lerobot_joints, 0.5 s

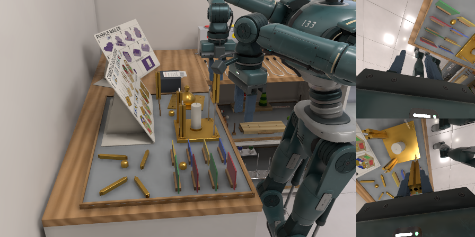R joints 112 17 -100 103 -70 82 -7, 386 -4 257, 0 0 -100, -100 0 0, 22. L joints 114 72 -98 116 -77 100 -125, 381 324 284, 0 0 -100, 18 -98 0, 47. Torso joints 486. Base. Camera 613 1070 665, -8 -88 -46, -100 9 -1
{"right_j1.pos": 111.8, "right_j2.pos": 16.6, "right_j3.pos": -100.3, "right_j4.pos": 103.1, "right_j5.pos": -70.3, "right_j6.pos": 81.8, "right_j7.pos": -6.6, "right_grip.pos": 20, "left_j1.pos": 113.7, "left_j2.pos": 71.6, "left_j3.pos": -97.9, "left_j4.pos": 115.7, "left_j5.pos": -77.0, "left_j6.pos": 100.0, "left_j7.pos": -124.8, "left_grip.pos": 43, "t1.pos": 486.2, "forward.pos": 0.0, "left.pos": 0.0, "turn_left.pos": 0.0}

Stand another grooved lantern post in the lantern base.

{"right_j1.pos": 103.2, "right_j2.pos": 15.0, "right_j3.pos": -107.5, "right_j4.pos": 104.8, "right_j5.pos": -81.0, "right_j6.pos": 73.7, "right_j7.pos": -3.2, "right_grip.pos": 0, "left_j1.pos": 113.7, "left_j2.pos": 71.6, "left_j3.pos": -97.9, "left_j4.pos": 115.7, "left_j5.pos": -77.0, "left_j6.pos": 100.0, "left_j7.pos": -124.7, "left_grip.pos": 43, "t1.pos": 486.1, "forward.pos": -0.1, "left.pos": 0.1, "turn_left.pos": 0.0}
